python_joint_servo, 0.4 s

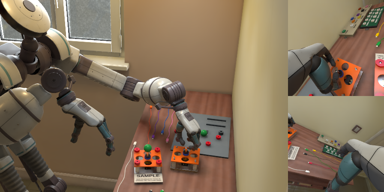R joints 83 65 -30 126 -112 98 -135, 618 -331 319, 0 0 -100, 100 0 0, 119, tips 21 -14 152, 30 130 154, 6 130 155. L joints 76 31 -42 95 45 -79 20, 830 109 90, -1 -3 -100, -93 37 0, 13, tips 24 -35 133, 26 -81 135, 9 -54 87. Torso joints 465. Base. Camera 1216 -1279 1059, -35 82 -45, 92 40 1
right.servo_j([1.447, 1.142, -0.523, 2.196, -1.963, 1.710, -2.355])
right.gripper.move(0.119)
right.move_thumb(0.021, -0.014, 0.152)
right.move_index(0.030, 0.130, 0.154)
right.move_middle(0.006, 0.130, 0.155)
left.servo_j([1.329, 0.539, -0.737, 1.665, 0.790, -1.378, 0.357])
left.gripper.move(0.013)
left.move_thumb(0.024, -0.035, 0.133)
left.move_index(0.026, -0.081, 0.135)
left.move_middle(0.009, -0.054, 0.087)
torso.move(0.465)
base.move(0.000, 0.000, 0.000)

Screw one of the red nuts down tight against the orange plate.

left.servo_j([1.368, 0.535, -0.723, 1.674, 0.813, -1.428, 0.361])
left.move_thumb(0.024, -0.034, 0.133)
left.move_middle(0.009, -0.054, 0.092)
